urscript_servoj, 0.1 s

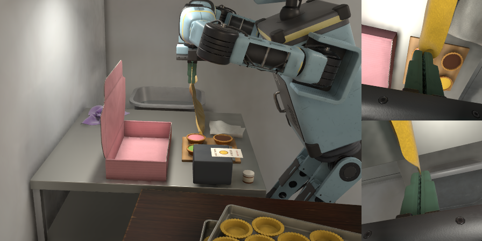R joints 126 47 -86 117 103 -97 -18, 427 -196 211, 1 0 -100, 100 -2 1, 1. L joints 127 20 -88 104 104 -94 -7, 429 38 212, 0 0 -100, -100 2 0, 2. Torso joints 433. Base. Camera 460 1450 580, 0 -94 -35, -100 -1 3
servoj([2.2003, 0.8135, -1.5079, 2.0359, 1.7963, -1.7002, -0.3129]) # right
rq_move(252) # right
servoj([2.2146, 0.3514, -1.5282, 1.8093, 1.8097, -1.6408, -0.1223]) # left
rq_move(251) # left
set_torso([0.433])
set_base([0.000, 0.000, 0.0000])

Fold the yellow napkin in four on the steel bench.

servoj([2.1666, 0.7984, -1.5316, 1.9900, 1.7488, -1.6727, -0.3521]) # right
rq_move(255) # right
servoj([2.1804, 0.3419, -1.5501, 1.7615, 1.7678, -1.6228, -0.1671]) # left
rq_move(255) # left
